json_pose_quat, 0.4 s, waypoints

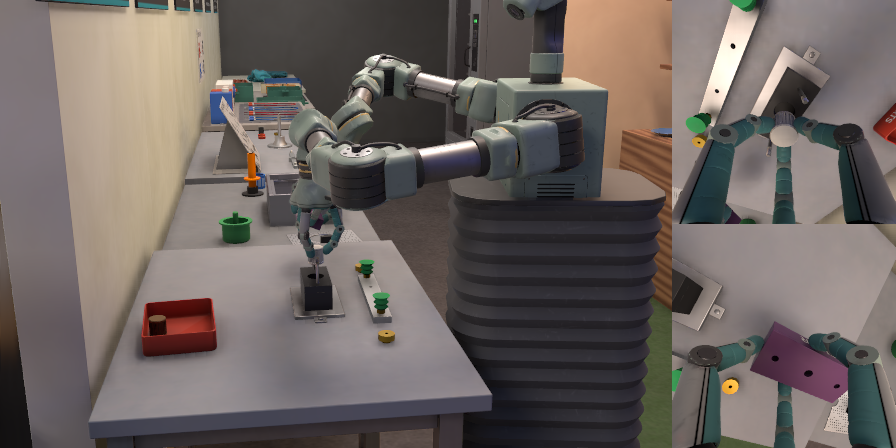R 520 -117 130, 41 6 -91, 19 -98 2, 59, tips 0 -34 146, 34 20 147, -33 20 147. L 485 100 120, 0 1 -100, 32 95 0, 25, tips 0 21 146, 18 -10 146, -17 -10 146. Base. Camera 311 1575 579, 9 -96 -27, -100 -9 -1
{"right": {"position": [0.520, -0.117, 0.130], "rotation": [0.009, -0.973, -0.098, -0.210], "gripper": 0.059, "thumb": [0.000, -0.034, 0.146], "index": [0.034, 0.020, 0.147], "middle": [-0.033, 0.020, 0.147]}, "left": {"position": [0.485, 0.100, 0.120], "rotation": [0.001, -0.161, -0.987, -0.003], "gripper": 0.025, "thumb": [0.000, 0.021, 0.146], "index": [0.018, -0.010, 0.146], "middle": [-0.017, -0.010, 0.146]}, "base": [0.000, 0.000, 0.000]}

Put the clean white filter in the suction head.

{"right": {"position": [0.520, -0.116, 0.131], "rotation": [0.009, -0.973, -0.098, -0.211], "gripper": 0.044, "thumb": [0.000, -0.027, 0.144], "index": [0.013, 0.014, 0.141], "middle": [-0.011, 0.014, 0.140]}, "left": {"position": [0.485, 0.101, 0.100], "rotation": [-0.001, -0.162, -0.987, 0.000], "gripper": 0.010, "thumb": [0.000, 0.000, 0.135], "index": [-0.009, 0.005, 0.128], "middle": [0.009, 0.007, 0.127]}}
